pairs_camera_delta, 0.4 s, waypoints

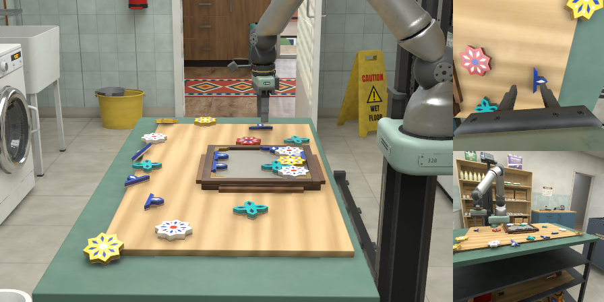R 105 -103 1817, 1 95 31, -14 -30 94, 49. Camera 529, -1 -95 -31

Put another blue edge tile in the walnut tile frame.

position x=-4 y=+4 z=+30 rotation rx=+0.4 ry=+5.1 rz=+1.7
